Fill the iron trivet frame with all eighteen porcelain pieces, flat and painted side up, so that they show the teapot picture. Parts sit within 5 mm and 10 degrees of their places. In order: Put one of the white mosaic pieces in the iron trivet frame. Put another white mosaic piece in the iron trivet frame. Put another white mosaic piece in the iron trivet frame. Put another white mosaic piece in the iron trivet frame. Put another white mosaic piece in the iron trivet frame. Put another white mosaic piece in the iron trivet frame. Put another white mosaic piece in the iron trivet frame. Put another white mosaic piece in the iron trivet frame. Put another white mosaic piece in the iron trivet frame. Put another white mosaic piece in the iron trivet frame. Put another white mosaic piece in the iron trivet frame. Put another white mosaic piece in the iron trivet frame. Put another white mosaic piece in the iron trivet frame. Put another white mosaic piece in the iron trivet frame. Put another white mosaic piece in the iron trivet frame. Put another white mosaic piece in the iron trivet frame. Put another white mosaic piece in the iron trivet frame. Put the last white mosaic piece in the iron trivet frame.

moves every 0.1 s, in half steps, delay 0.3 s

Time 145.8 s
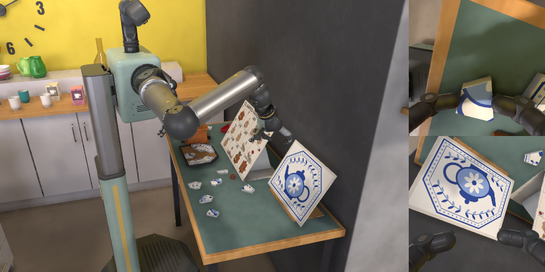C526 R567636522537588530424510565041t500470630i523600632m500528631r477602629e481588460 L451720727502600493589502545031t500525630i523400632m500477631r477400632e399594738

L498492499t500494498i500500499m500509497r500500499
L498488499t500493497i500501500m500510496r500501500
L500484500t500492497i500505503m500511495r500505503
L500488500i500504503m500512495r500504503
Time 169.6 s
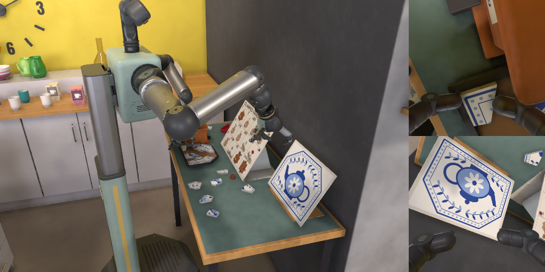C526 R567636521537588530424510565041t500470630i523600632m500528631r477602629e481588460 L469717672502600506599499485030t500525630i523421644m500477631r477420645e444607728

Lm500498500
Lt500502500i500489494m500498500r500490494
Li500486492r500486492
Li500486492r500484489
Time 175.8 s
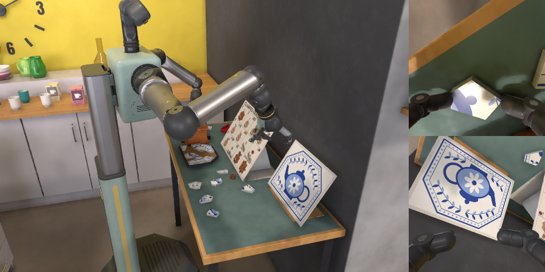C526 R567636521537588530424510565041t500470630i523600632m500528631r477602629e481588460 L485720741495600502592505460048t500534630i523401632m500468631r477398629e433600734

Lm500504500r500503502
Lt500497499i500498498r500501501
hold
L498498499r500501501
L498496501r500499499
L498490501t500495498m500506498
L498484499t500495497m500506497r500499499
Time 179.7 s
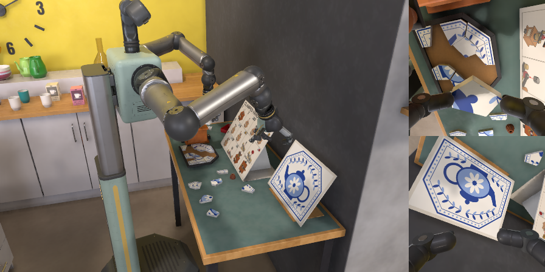C526 R567636521537588530424510565041t500470630i523600632m500528631r477602629e481588460 L503676660494600493600505493046t500533630i523422644m500469631r477419644e465576717

L493588494499506498500
L496560499r500501501
L496538501
L499514502
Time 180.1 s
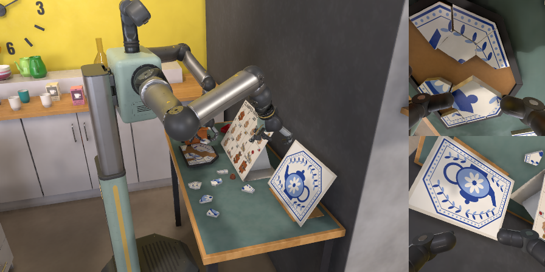C526 R567636521537588530424510565041t500470630i523600632m500528631r477602629e481588460 L501699655494599492597504478046t500533630i523422645m500469631r477421645e470591713

hold
L498498501
hold
hold
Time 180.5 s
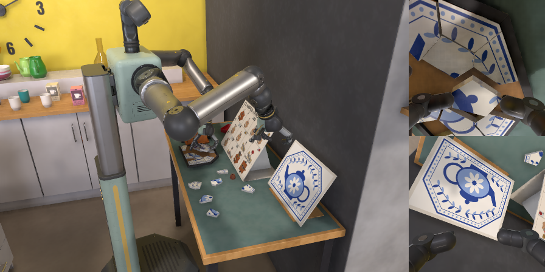C526 R567636521537588530424510565041t500470630i523600632m500528631r477602629e481588460 L501711654495599492597503476046t500533630i523422645m500469631r477422645e471597711

hold
Li500488494r500487493
Li500485491r500485491
Li500485491r500485491
Li500486490r500486490
Li500489492r500487490
Li500491493
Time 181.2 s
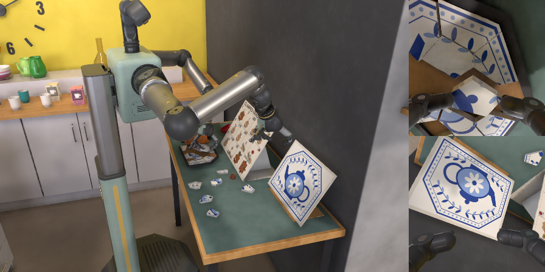C526 R567636521537588530424510565041t500470630i523600632m500528631r477602629e481588460 L501711654495600492597503476046t500533630i523416642m500469631r477416643e471597711

hold
hold
hold
L498502499499500498500
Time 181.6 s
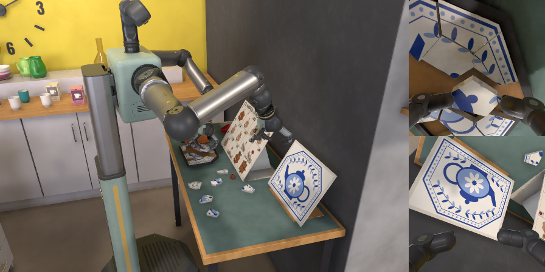C526 R567636521537588530424510565041t500470630i523600632m500528631r477602629e481588460 L501711654495600492597503476046t500533630i523399630m500469631r477398629e471597711

L496506501499500496500
L496510501
L498512501501500498500
L498514501501500498500
L498512501
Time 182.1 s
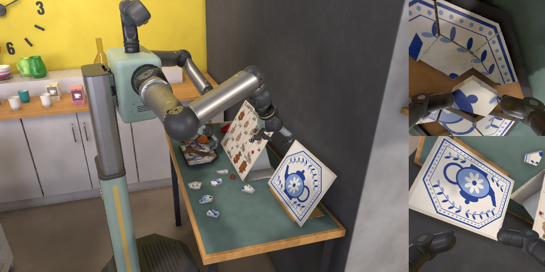C526 R567636521537588530424510565041t500470630i523600632m500528631r477602629e481588460 L501712654496600491597502476046t500533630i523396628m500469631r477396628e470598712

L498510501
L499508502
hold
L499500504
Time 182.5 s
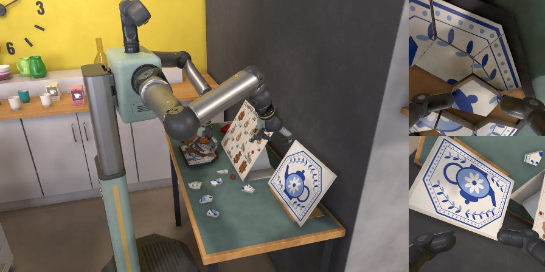C526 R567636521537588530424510565041t500470630i523600632m500528631r477602629e481588460 L501715654497600492597501476046t500533630i523396628m500469631r477396628e471600711

hold
hold
L498500501
hold
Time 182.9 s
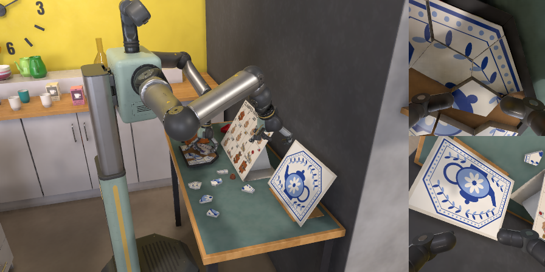C526 R567636521537588530424510565041t500470630i523600632m500528631r477602629e481588460 L501716654497600492597501476046t500533630i523396628m500469631r477396628e470601711

Lt500487494m500521490
Lt500495499m500508498
Lt500500501m500500501
Lm500499500
Lt500501502
Lt500502502m500498500
Lt500502502
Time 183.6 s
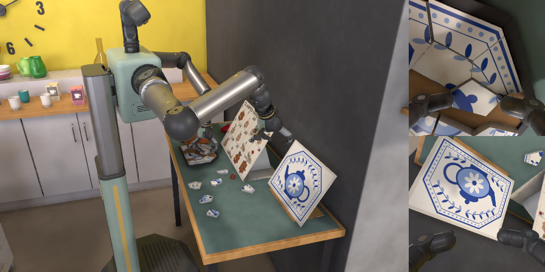C526 R567636521537588530424510565041t500470630i523600632m500528631r477602629e481588460 L501716654497600492597501476047t500533630i523396628m500469632r477396628e470601711

Lt500502502
Lt500502502
L498500501t500500499i500501501m500502499r500501501
L498490501t500501500m500501500
L499474502t500496498i500502502m500508498r500502502
L499446502t500490496i500504504m500517494r500504504e503460505
L499420504502498501500t500484492i500507506m500525487r500507506
